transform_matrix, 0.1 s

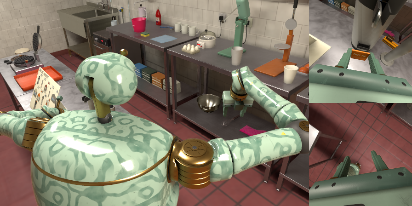R 515 -324 314, 32 9 -94, 24 -97 -1, 59. L 570 528 145, 82 -20 -53, -22 -97 2, 47. Base. Camera -417 -322 925, 80 30 -52, 31 -95 -6
right matrix: 0.918 0.240 0.317 0.515 0.223 -0.971 0.089 -0.324 0.329 -0.011 -0.944 0.314; gripper: 0.059
left matrix: 0.525 -0.225 0.821 0.570 -0.102 -0.974 -0.202 0.528 0.845 0.022 -0.534 0.145; gripper: 0.047
base: 0.000 0.000 0.000

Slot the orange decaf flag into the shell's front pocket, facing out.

right matrix: 0.918 0.239 0.317 0.515 0.223 -0.971 0.089 -0.324 0.329 -0.011 -0.944 0.314
left matrix: 0.481 -0.269 0.834 0.565 -0.137 -0.963 -0.231 0.513 0.866 -0.004 -0.500 0.132; gripper: 0.043
